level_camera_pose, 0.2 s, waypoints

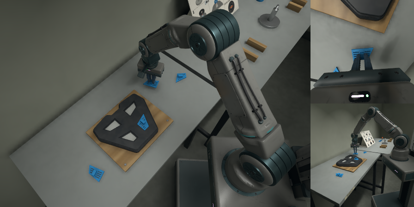R -22 805 588, 1 100 0, -94 1 34, 11. Base. Camera 843, 0 87 50, 100 1 0
R494701397501600500406501534011 B500500500

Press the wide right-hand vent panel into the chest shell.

R493692395501600499412501548000
